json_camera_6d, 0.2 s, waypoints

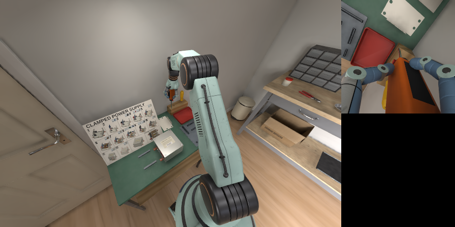R 12 -128 857, -3 67 74, -59 -61 53, 33, tips 0 -15 144, 26 14 145, -25 13 145. Base. Camera 769, 0 -68 -73
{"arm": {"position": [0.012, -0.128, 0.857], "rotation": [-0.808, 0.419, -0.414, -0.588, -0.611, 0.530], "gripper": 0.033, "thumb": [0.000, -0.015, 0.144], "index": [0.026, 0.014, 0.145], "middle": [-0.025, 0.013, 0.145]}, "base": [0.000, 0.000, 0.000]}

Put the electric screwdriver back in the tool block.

{"arm": {"position": [0.030, -0.161, 0.892], "rotation": [-0.820, 0.415, -0.395, -0.572, -0.634, 0.520], "gripper": 0.018, "thumb": [0.000, 0.009, 0.128], "index": [-0.010, -0.006, 0.122], "middle": [0.011, -0.006, 0.121]}, "base": [0.000, 0.000, 0.000]}
